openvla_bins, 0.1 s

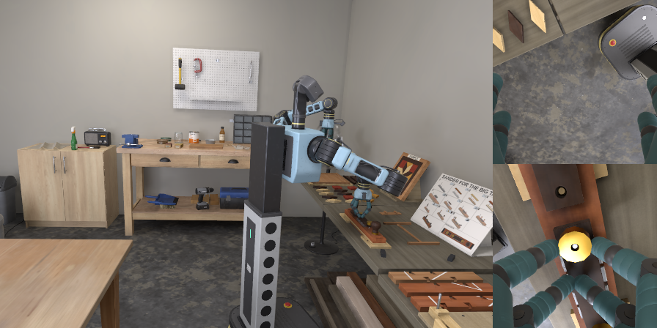R 576 251 1721, -4 98 21, 98 8 -19, 22, tips 17 -19 131, 19 20 132, -19 6 132, -19 -7 131. L 462 -125 1961, -4 98 21, -34 19 -92, 112, tips 18 66 131, 19 -66 131, -19 -66 131, -19 66 131. Base. Camera 660, 4 -98 -21

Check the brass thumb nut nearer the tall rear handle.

128 128 128 128 128 128 80 128 123 128 128 133 128 128 137 128 128 119 128 128 128 128 128 128 128 254 128 128 128 128 128 128 128 128 128 128 128 128 128 128 128
